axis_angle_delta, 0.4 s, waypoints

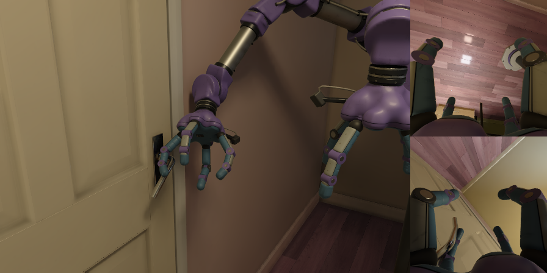R 793 -441 1009, 68 36 -64, 62 18 77, 121, tips 0 -70 179, 70 0 178, 0 71 179, -76 5 179. L 747 -34 1102, 0 0 -100, -40 -92 0, 195, tips 0 110 179, 110 0 179, 0 -110 179, -110 0 179. Camera 1430 135 1404, -72 -61 -33, -64 77 0

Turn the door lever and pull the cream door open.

right position: -1.2 2.3 -0.8; rotation: 0.86 0.04 0.51 6.5; thumb: 0.0 0.1 0.0; index: 0.0 0.0 0.0; middle: 0.0 0.0 0.0; ring: 0.7 -3.0 -0.2
left position: 0.0 0.0 0.0
